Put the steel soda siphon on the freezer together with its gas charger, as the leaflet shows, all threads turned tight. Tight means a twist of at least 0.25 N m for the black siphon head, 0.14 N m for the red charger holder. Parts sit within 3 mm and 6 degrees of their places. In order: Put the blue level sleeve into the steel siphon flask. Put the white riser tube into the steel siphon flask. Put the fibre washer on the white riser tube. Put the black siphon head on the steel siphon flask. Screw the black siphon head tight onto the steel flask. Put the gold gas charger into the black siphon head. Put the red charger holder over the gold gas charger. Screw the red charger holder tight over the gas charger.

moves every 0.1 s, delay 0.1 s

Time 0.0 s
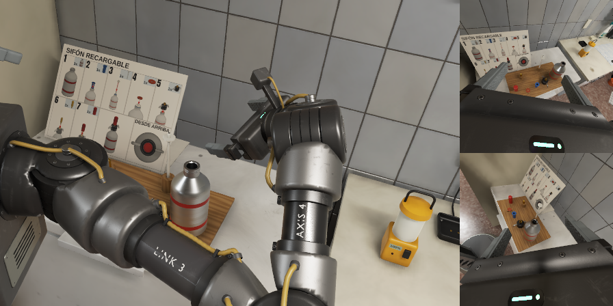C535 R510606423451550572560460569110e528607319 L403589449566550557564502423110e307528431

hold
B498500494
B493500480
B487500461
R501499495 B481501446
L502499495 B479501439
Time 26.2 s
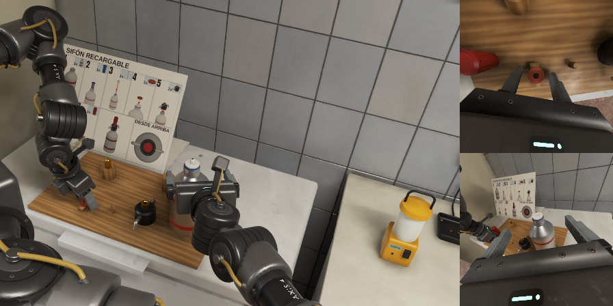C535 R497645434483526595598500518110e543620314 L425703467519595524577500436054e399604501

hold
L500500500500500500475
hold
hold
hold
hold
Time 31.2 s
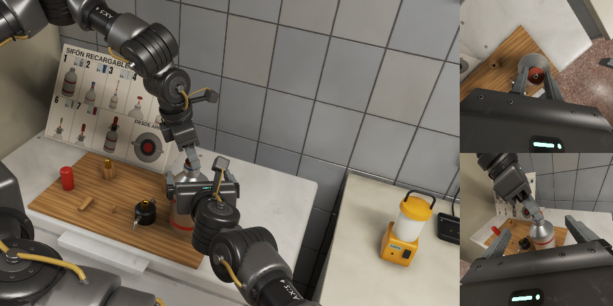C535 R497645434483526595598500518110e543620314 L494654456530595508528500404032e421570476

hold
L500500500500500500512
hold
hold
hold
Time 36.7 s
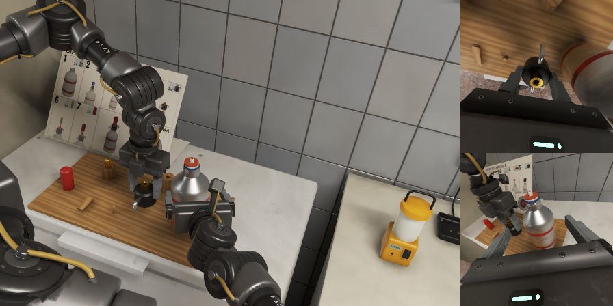C535 R496664437483528594598500518110e541630317 L465681459500600500594500466053e417588487

R497549514498501500500e490530517 L509444499499485501500e496459487
R496539518e491525520 L520446498500471501500e504461479
R496527521499500500500 L528451497500461501500e511464471
R496521523 L533453496500455500500e514468467
R496514525 L535457496500452500500e517472463
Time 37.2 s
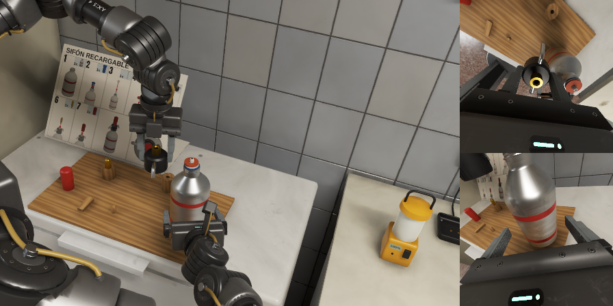C535 R495685446483531594598500518110e537644327 L473653458499600500600501508053e416568479

R494511525 L537463496500452500500e521479459
R495507524 L538475496501456500500e526492460
R496507520 L538489496501462499500e529507465
R498504512 L525505498500477499500e521514482
L511514500500491500500
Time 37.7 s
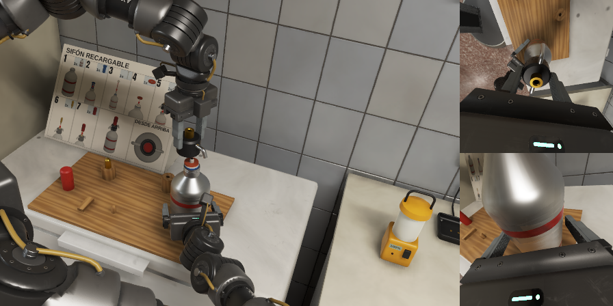C535 R493690458483531594598500518110e534649339 L492640455500600500567500574053e428561459

L501512501500498500500
L498505500
hold
hold
hold
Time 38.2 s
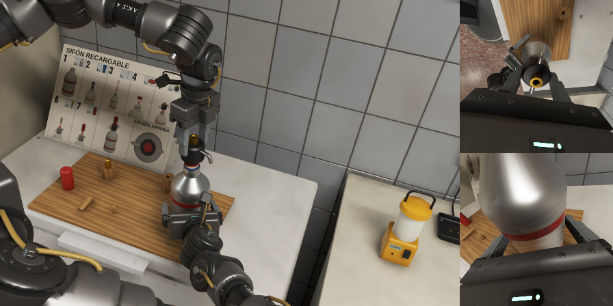C535 R492690458483531594598500518110e533649340 L493644455500600500564500577053e430565458

hold
R499500500500500500476 L499503500
L499507500
L500510500
L500511500
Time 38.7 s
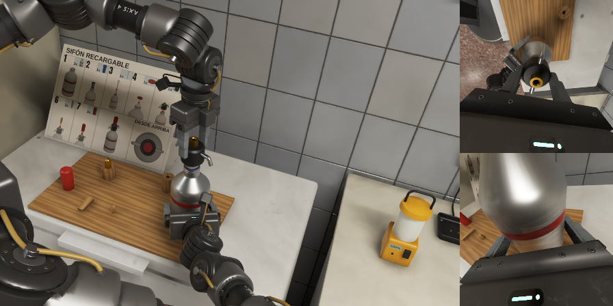C535 R492690458483531594598500518101e533649340 L493646455500600500564500577053e431566459

L500511500
L499509500
L500507500
L500504500
L500502500
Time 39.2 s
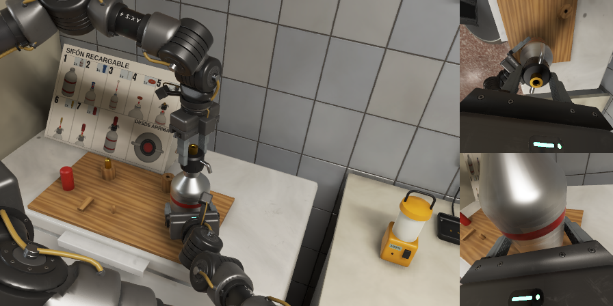C535 R492690458483531594598500518096e533649340 L493651455500600500564500577054e431569460

hold
hold
L500501500500522500500
L500501500500544500500
L500501500500555500500
L500501500500555500500e498486491
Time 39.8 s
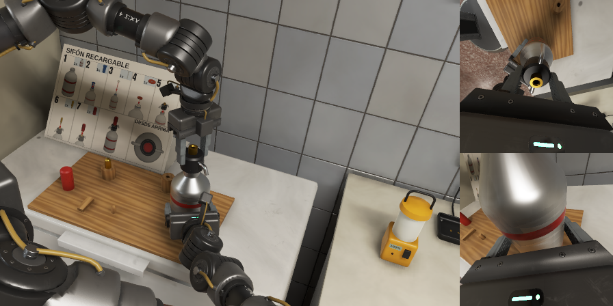C535 R492690458483531594598500518096e533649340 L493651455500600500583500555053e431567460

L500501500500555500500
L500501500500556500500e499492494
L500501500500555500500e499498498
L500501500500555500500e500501501
L500501501500556499500e500501502
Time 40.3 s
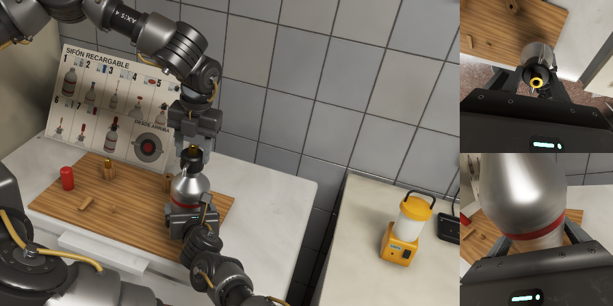C535 R492690458483531594598500518096e533649340 L493651455500600500593500463053e430562456

L500501501500555499500e500500501
L500501501500555499500e499500501
L500501501500556499500e500501502
L500501501500556500500e500500501
L500501501500556500500e500500501
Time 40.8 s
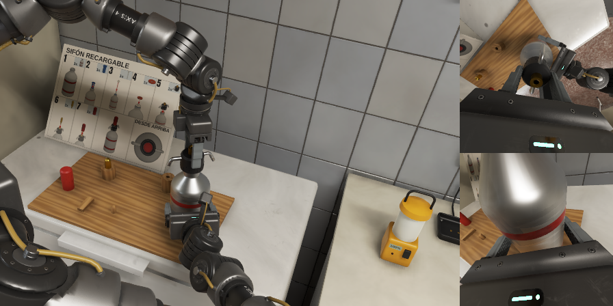C535 R492690458483531594598500518096e533649340 L493651455500600500521500402053e430562456

L500501501500555500500e499500501
L500501501500555500500e500502502
L500501501500555500500e500502502
L500501501500555500500e500501501
L500501501500556500500e500500500
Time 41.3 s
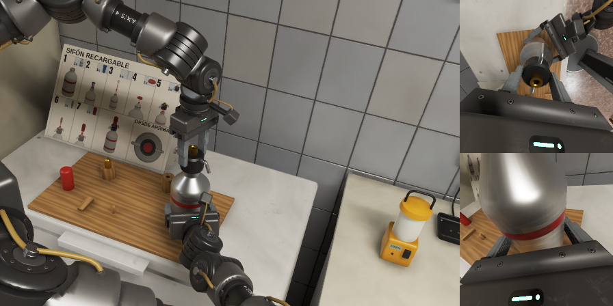C535 R492690458483531594598500518096e533649340 L493652455500600500431500428053e430563457

L500501501500555500500e500500500
L500501501500556500500
L500501501500555500500
L501501501500555500500
L501501501500552500500
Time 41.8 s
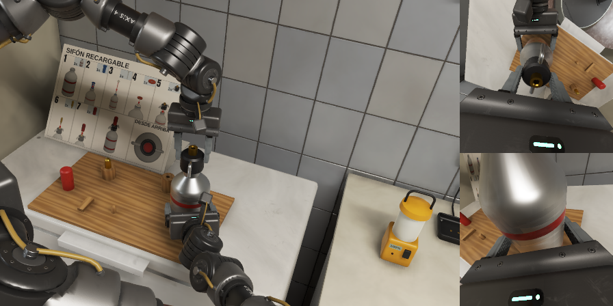C535 R492690458483531594598500518096e533649340 L493652455500600500402500517053e430561455

L500501501500534500500
hold
L500501501500502500500
hold
hold
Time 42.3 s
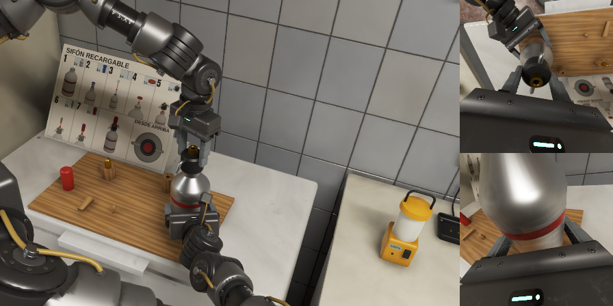C535 R492690458483531594598500518096e533649340 L493652455500600500422500562053e429558452

L500500500
hold
hold
L500500500500500500500
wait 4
L500500500500500500511
hold
hold
hold
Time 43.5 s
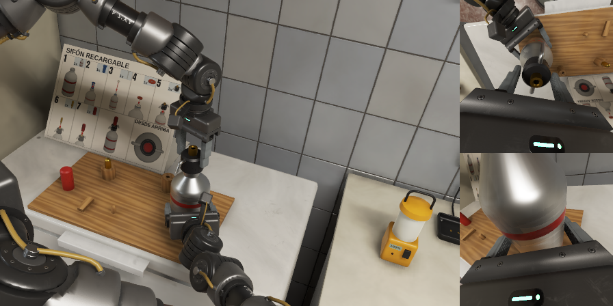C535 R492690458483531594598500518096e533649340 L493652455500600500422500562064e429558452

L500499500500494500500
L500495500500473500500
L500490501500452500500
L500487501500442500500
L500488500500439500500
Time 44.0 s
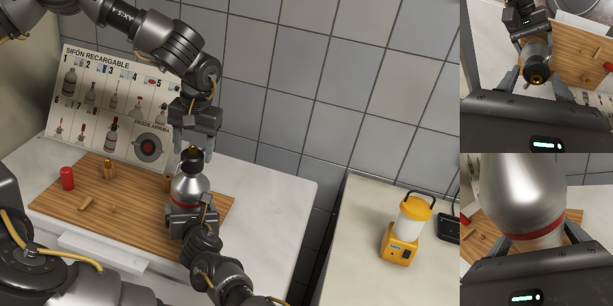C535 R492690458483531594598500518096e533649340 L493649455500600500403500523064e429559454

L500493499500439500500
L500497500500439500500
L500500500500439500500
L500500501500439500500
L500500500500439500500e503510505
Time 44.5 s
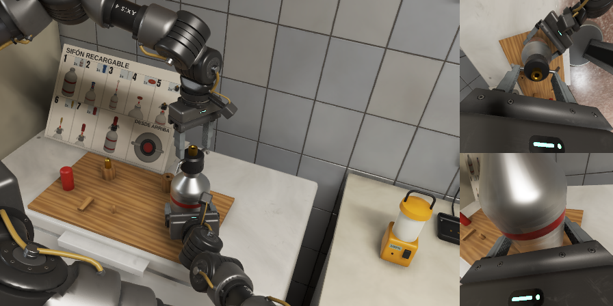C535 R492690458483531594598500518096e533649340 L493646455500600500434500425064e430563458

L500500500500439500500e502504501
L500500500500439500500e501501500
L500500500500439500500e500500500
L500500500500439500500e500500500
L500500500500439500500e500499499
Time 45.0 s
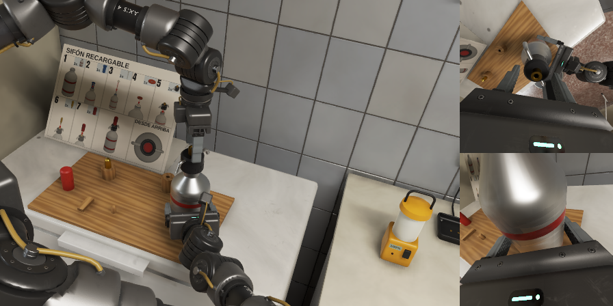C535 R492690458483531594598500518096e533649340 L493646455500600500534500406064e431566459

L500500500500438500500e500500499
L500500500500438500500e499500500
L500500500500439500500e500500500
L500500500500439500500e500500500
L499500500500439500500e500500500
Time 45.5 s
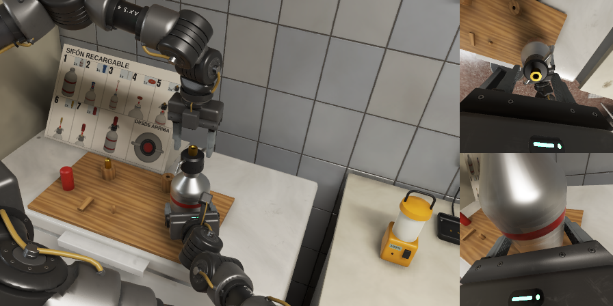C535 R492690458483531594598500518096e533649340 L493646455500600500599500486064e431566459

L500500500500439500500e498499500
L500499500500439500500e500500500
L500500500500439500500e500501500
L500500500499439500500e500500500
L500500500499439500500e499499500
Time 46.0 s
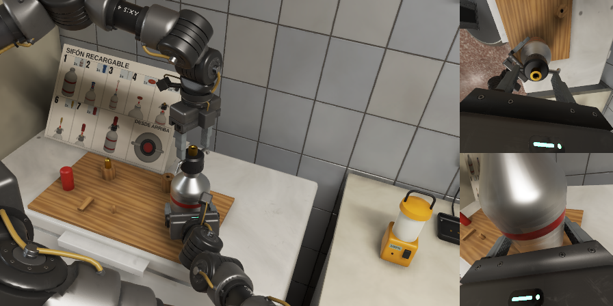C535 R492690458483531594598500518096e533649340 L493647455500600500559500581064e431566459

L500500500500439500500e500500500
L499503500500439500500e502504502
L500512500500439500500e502509505
L500519500500445500500e503516508
L500515500500466500500e502513506
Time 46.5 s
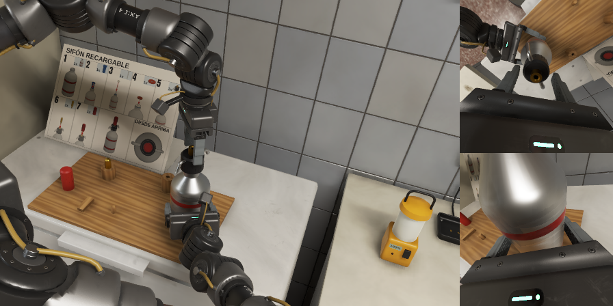C535 R492690458483531594598500518096e533649340 L493649455500600500458500591064e431567460

L500506500500486500500
hold
hold
L500500500500500500481
hold
hold
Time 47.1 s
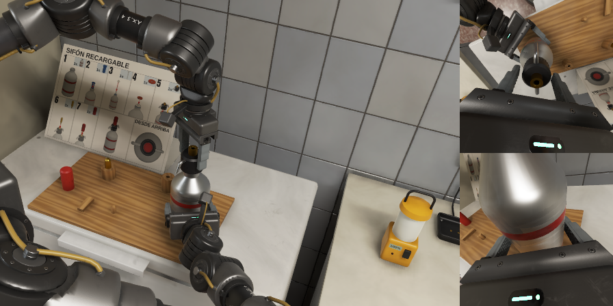C535 R492690458483531594598500518096e533649340 L493652455500600500440500580064e432571461

hold
hold
hold
L500500500500501500492
L500500500500515500500
L500500500500536500500
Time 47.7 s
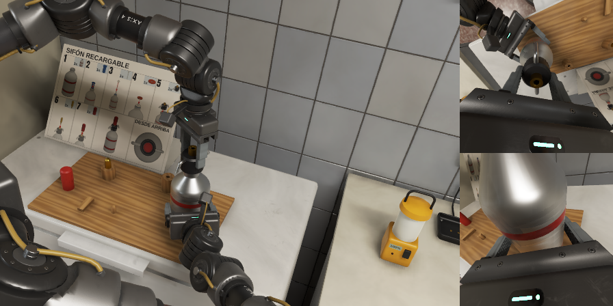C535 R492690458483531594598500518096e533649340 L493652455500600500441500581052e432571461

L500500500500551500500
L500500500500556500500e496486494
L500500500500556500500
L500500500500557500500
L500500501500557500500
